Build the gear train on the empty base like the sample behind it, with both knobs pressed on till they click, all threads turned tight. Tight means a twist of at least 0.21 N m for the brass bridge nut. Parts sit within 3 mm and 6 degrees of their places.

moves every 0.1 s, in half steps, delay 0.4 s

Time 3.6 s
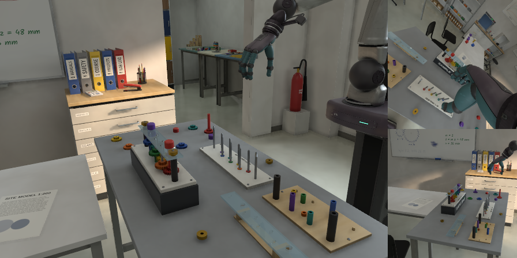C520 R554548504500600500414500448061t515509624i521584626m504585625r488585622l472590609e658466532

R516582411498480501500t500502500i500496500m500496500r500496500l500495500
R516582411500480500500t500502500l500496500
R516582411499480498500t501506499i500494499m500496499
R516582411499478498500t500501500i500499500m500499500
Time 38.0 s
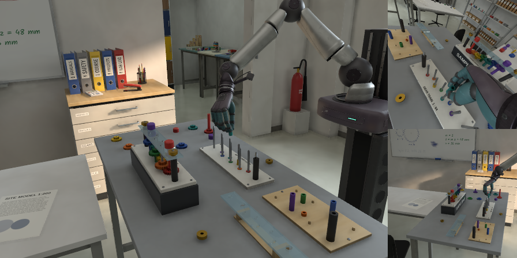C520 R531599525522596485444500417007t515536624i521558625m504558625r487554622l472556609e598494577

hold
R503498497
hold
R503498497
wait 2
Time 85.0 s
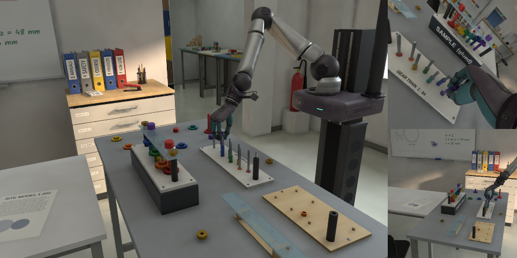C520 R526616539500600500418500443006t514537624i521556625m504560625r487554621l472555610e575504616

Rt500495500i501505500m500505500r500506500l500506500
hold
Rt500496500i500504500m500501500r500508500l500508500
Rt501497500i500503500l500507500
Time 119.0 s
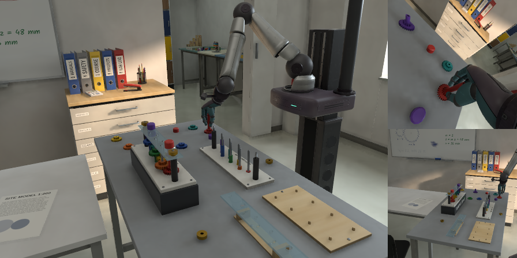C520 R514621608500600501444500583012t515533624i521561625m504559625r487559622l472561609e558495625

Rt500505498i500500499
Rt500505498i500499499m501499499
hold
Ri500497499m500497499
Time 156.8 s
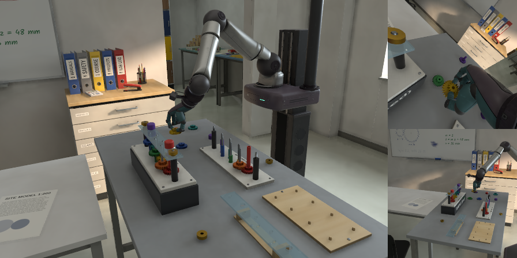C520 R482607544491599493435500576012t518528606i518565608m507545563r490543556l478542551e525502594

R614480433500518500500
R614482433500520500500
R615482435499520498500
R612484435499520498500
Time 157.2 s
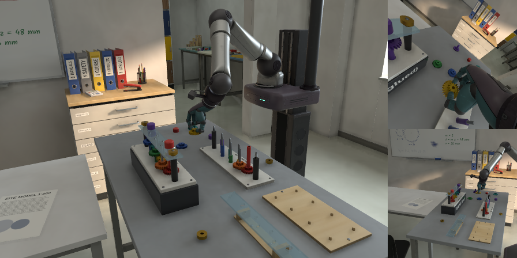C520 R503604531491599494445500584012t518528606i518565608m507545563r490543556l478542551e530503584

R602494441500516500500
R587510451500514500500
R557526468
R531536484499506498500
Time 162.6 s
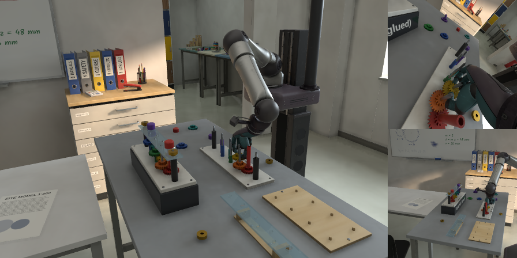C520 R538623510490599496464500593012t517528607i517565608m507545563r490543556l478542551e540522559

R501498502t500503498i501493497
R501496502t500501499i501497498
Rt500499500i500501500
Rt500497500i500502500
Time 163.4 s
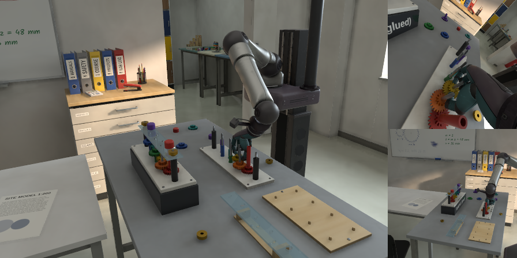C520 R538623510490599496464500593014t517526607i518566608m507545563r490543556l478542551e540523558

R501494502t500501500i500501500m500498507r500498507l501498506
R503470503m500499507l500499503
R503440503m500500505r500500504l500499502
R501408502r500500502l500500502
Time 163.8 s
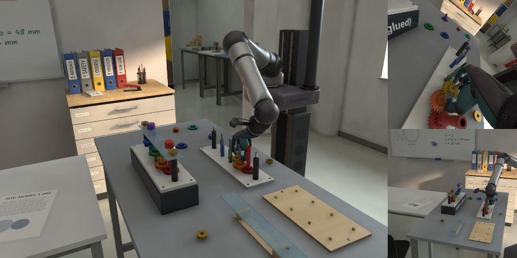C520 R538623511490599496464500593019t516523607i517570608m507544565r490542558l478541552e540523558

R498390504500498500500t500499500i500501500m500500502r500500502
R491398508500496500500r500500502
R479418515500492500500r500500502l500500502
R452452530500482500500r500499501
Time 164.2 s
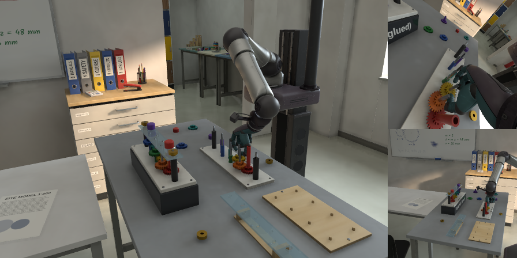C520 R538615510490599496464500593018t516524607i517570608m507543573r490541563l478540556e540517561

R422480544500472500500r500499501
R401504557500464500500l501499501
R392516561501462502500
R389524564501460502500
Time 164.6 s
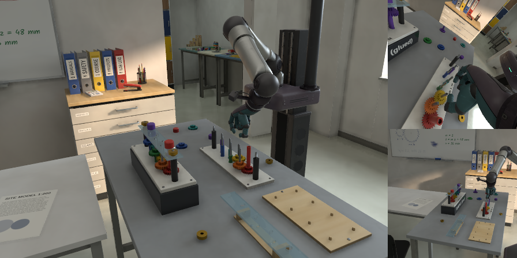C520 R534599512490599495459500591019t516523607i517571608m507543574r490541566l478540559e540508568

R388526565500460500500
R388526565500460500500
R388526565498460501500
R389526564498458501500
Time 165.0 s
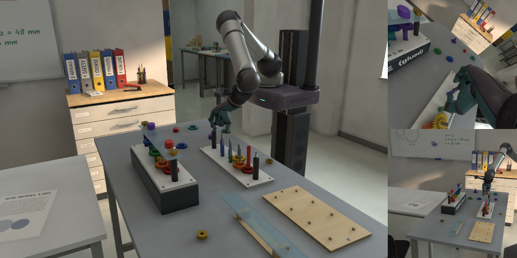C520 R515601522492599494439500579019t516523607i517571608m507543574r490540566l479539560e533503579

R389526567500458500500
R388526565500460500500
R388526565498460501500
R392534561498462501500
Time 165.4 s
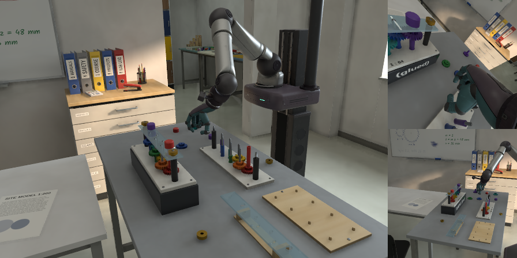C520 R495607534494599492421500561019t516523607i517571608m507543574r490540566l479539560e527500592

R401540557498464501500
R425548545498472501500
R453546529498482501500
R480532514
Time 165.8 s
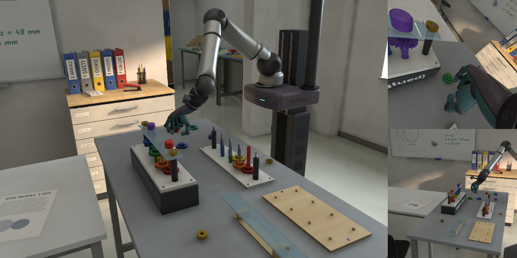C520 R475612545496599490408500539019t516523607i517571608m507543574r490540566l479539560e521501604

R494514505
hold
hold
hold
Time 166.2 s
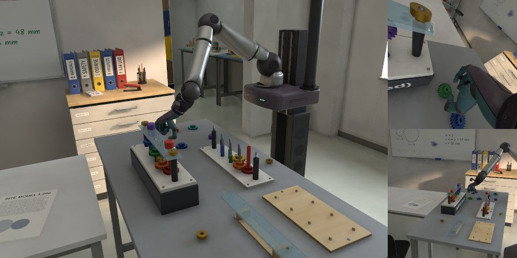C520 R464620551498599490404500526019t516523607i517571608m507543574r490540566l479539560e517506609

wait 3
R498508501500494500500
R494520502500488500500
R493536504500486500500
R493544504500488500500
R497546503
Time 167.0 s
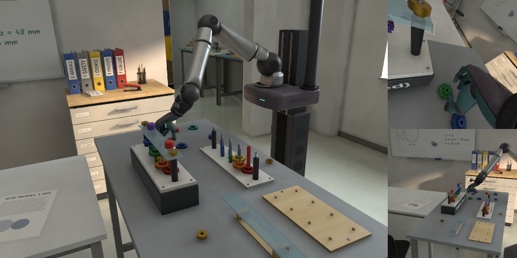C520 R464621551497599490404500526019t516523607i517571608m507543574r490540566l479539560e517506609

R500542503t501505500i501495500
R501530502
R501516502i501495500
Ri500495500
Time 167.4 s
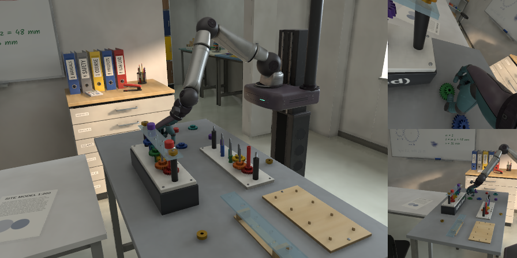C520 R462627551498599490402500519019t516523607i517571608m507543574r490540566l479539560e514511609

Rt500497500i500499500
Rt500500499i500498499m500500499r500500499l500500499
Rt500503498i501496498m500500497r500500497l500500497
Rl501500497
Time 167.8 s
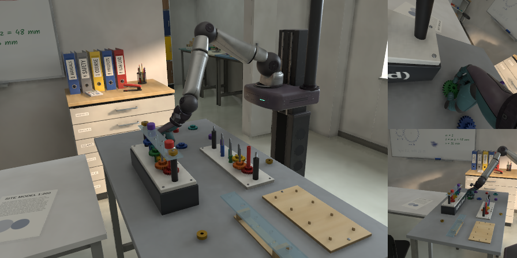C520 R462632551498599490402500518013t517527606i518566608m507543574r490540566l479539560e513514607

R503496503t500505499i500495499m500500497r500500497
R504474502500498500500m500500497r500500497l501501498
R507446499i501494498m500500497l500500498
R527426488500490500500m500500497r500500497l500500498
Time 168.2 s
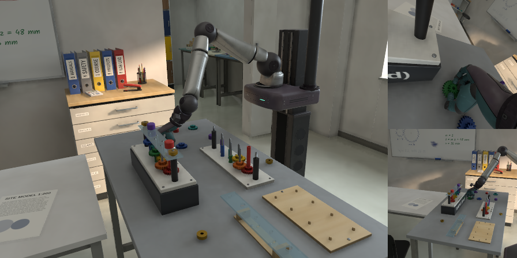C520 R462632551498599490402500518012t517527606i518565607m507543572r490540564l479539558e513514607

R552422475500482500500m500500497r500500497l500500498
R582434460500470500500
R601446449500462500500m500500497r500501497l500501498
R614456443500458500500
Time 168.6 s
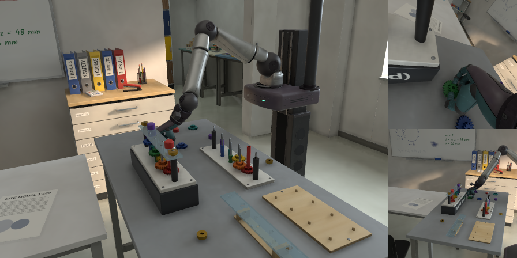C520 R463627551498599490401500517011t517528606i518565608m507543568r490540561l479540555e515508609

R617460441500458500500
R619462442500458500500m500501498r499501499l500501499e532466491
R617462441500456500500e530470493
R616460442500456500500e532470491
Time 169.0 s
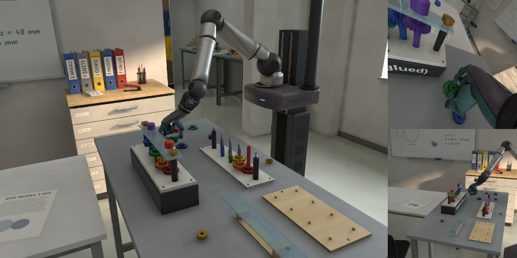C520 R477615543500599490400500499011t517528606i518565608m507543565r490540558l479540553e523498609

R616460442502456499500m500501500r500502499l500501499e532472489
R619462442502458499500
R617464444499458498500
R607476447499460498500
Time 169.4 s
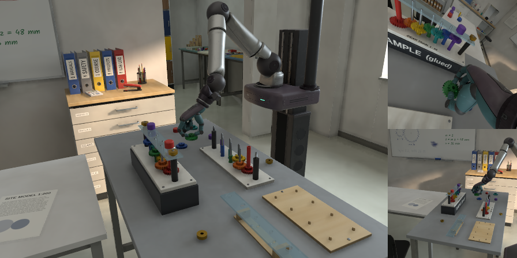C520 R499608532502599490404499472011t517528606i518565608m507544563r490541557l478541552e529492607

R591492455499466498500
R562514471500476500500
R535528486
R515526496
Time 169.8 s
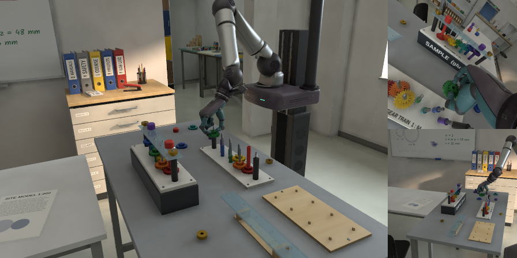C520 R520602521505600492415500448012t517528606i518565608m507545563r490543556l478542551e535488604

R506514500499498498500
hold
hold
R500498503
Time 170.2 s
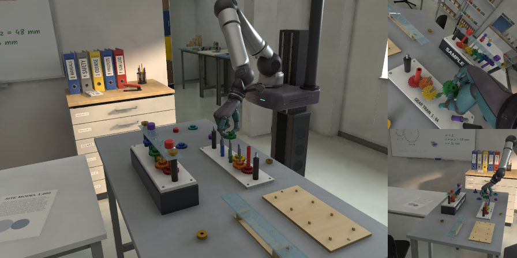C520 R530605516506600493423500437012t517528606i518565608m507545563r490543556l478542551e533490600

hold
hold
hold
hold
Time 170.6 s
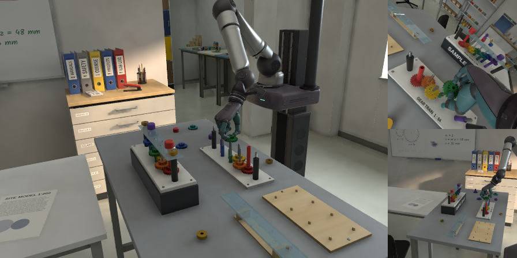C520 R531606516507599492423500436012t517528606i518565608m507545563r490543556l478542551e533491600

R501498502500506500500
R503500503500514500500
R503504503500516500500
R503508503500512500500
R503510503
R500512503
R500512503
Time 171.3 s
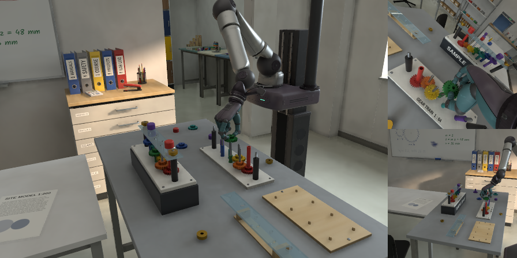C520 R531606516506599492420500440012t517528606i518565608m507545563r490543556l478542551e533491598

R501512502
R503512503
R503512503
R501512504
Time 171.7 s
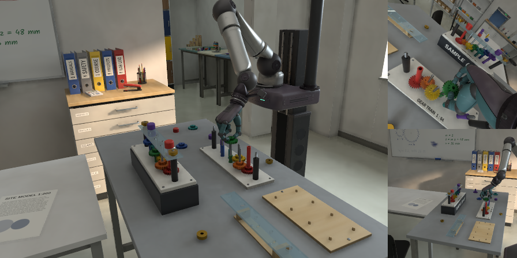C520 R531608516506599492418500443012t517528606i518565608m507545563r490543556l478542551e532493596

R500512503
R500512503
R500512503
R501512502e488516495
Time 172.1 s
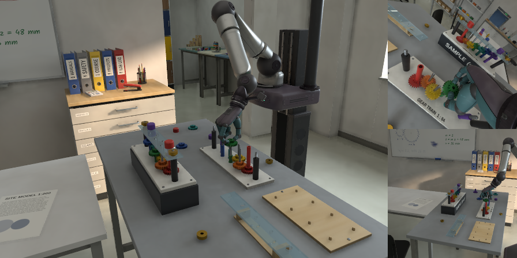C520 R531611516506599492418500443012t517528606i518565608m507545563r490543556l478542551e531494595

R501512502
R500512503
R500512503
R503512503
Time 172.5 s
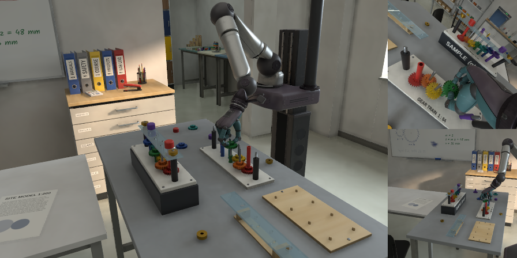C520 R531613516506599492418500443012t517528606i518565608m507545563r490543556l478542551e530496594

R503512503
R503512503
R500514503
R500512503
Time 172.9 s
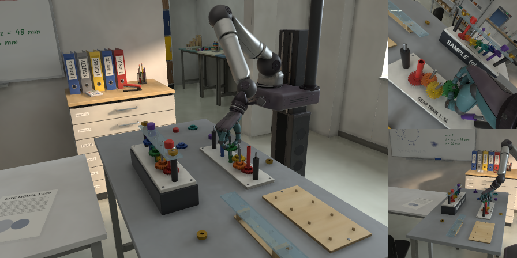C520 R531615516506599492418500443012t517528606i518565608m507545563r490543556l478542551e528498593

R500512503
R501512502
R501512502
R501512502
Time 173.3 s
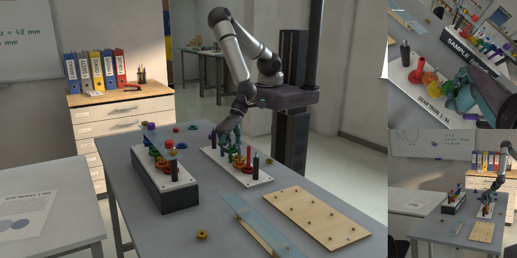C520 R531618516506599492418500443012t517528606i518565608m507545563r490543556l478542551e527500592

R500508503
hold
hold
hold
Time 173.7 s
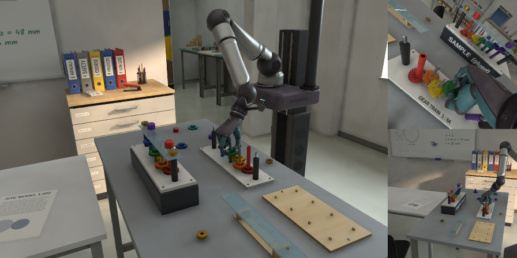C520 R531621516506599492418500443012t517528606i518565608m507545563r490543556l478542551e526502591

Rt500502499i500496498
R501496502t500501500i500499500
Rt500498500i500502500
Rt499496500i500504500
Rt499495500i500504500
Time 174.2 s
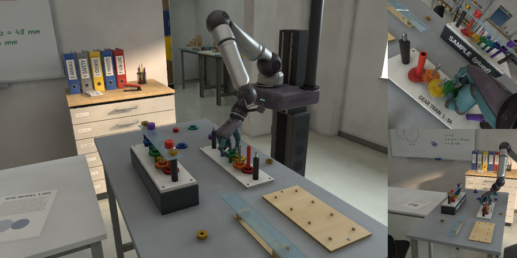C520 R531621516506599492418500443012t517528606i518565608m507545563r490543556l478542551e525503591

Rt500497500i500503500m500500501
R501498504t500499500m500499505r500499502l500500503
R501492504i499501500m500498507r500498506l501498505
R501468504m500498508r500499504l501497506
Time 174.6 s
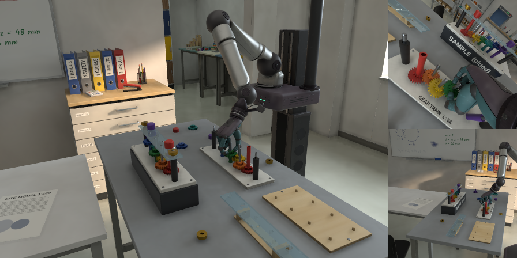C520 R531621516506599492418500443016t517525607i518568608m507545563r490543556l478542551e526503591

R500440503t500499500i499502500m500500506r500497504l500499503
R500414506498502501500r500498503l500500502e541436539
R499408514500506500500m500501502r500498503l500500502e545432548
R491424536500516500500r500500502
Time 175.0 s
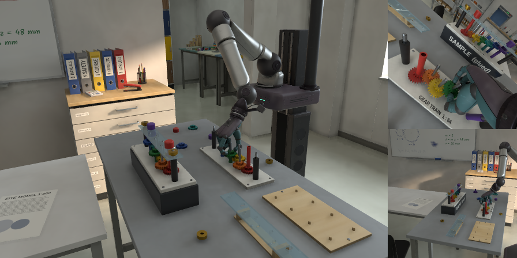C520 R531621516506599492418500443018t517523607i517570608m507543569r490541560l478541554e526501592

R481446558500528500500r500500502
R476472577500538500500r500501501l501500501
R473488586500544500500r500501501
R472500591500546500500r500501501
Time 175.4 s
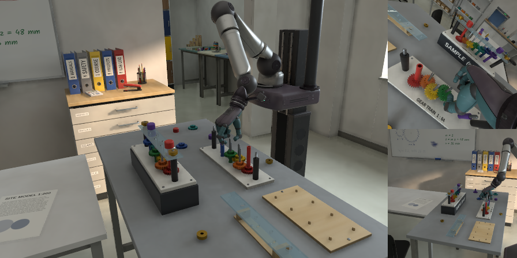C520 R530606517506599491416500445020t517523607i517572608m507544573r490539564l478540558e534490599

R471506593500546500500l500499501
R471508593501546502500
R471508593501546502500e505492522
R471508593501546502500
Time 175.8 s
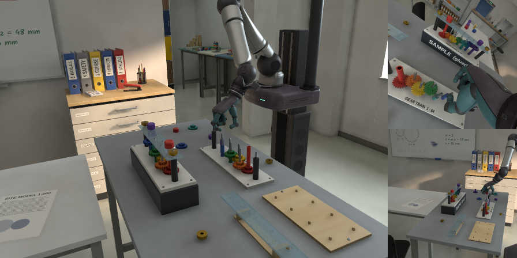C520 R526601530503599490406500466020t517522607i517572608m507544574r490540565l479540559e539483606

R471510593502546499500
R471510593502546499500
R472510591500548500500
R471510590500548500500
